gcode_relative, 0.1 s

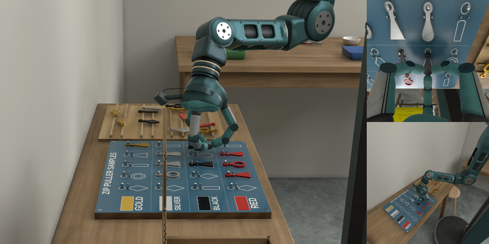R 358 201 832, -9 0 -100, -49 -87 5, 17, tips 0 -17 137, 14 8 137, -14 8 137. Base. Camera 461 1393 1302, -4 -94 -33, -100 4 2

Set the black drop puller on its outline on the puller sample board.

G91 G1 X0.2 Y0.5 Z-3.5 A0.0 B0.0 C0.0 S1.7
